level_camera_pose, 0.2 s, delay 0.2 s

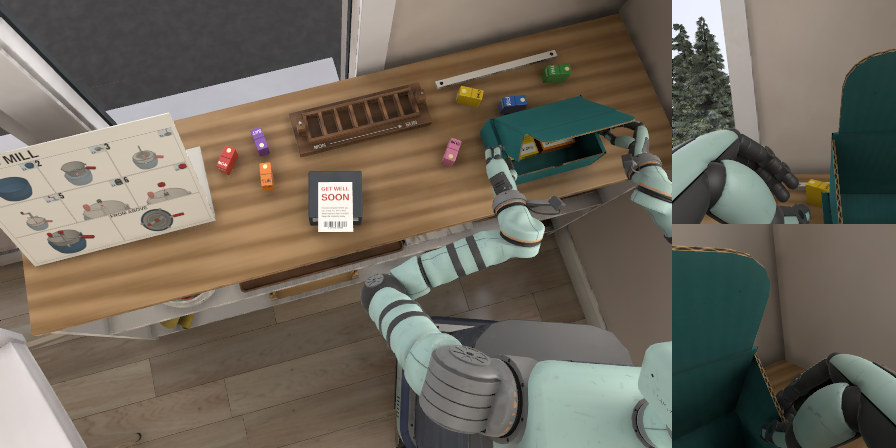R 593 1045 477, -53 60 60, 68 -12 72, 2, tips 13 32 104, 18 48 105, 4 44 104. L 358 1028 404, 34 64 68, 66 36 -66, 14, tips 13 -26 104, 17 -54 105, 4 -51 105. Base. Camera 1172, 0 97 24, 100 0 0
R648761369447560560568488572002t500500500i500500500m500500500 L590757351534564568566536434014t500500500i500500500m500500500 B500500500

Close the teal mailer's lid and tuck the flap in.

R648762370447561559568489573000t499503499i499494498m500500501 L586754365545573551515550415005t500495500i500506500m500504500
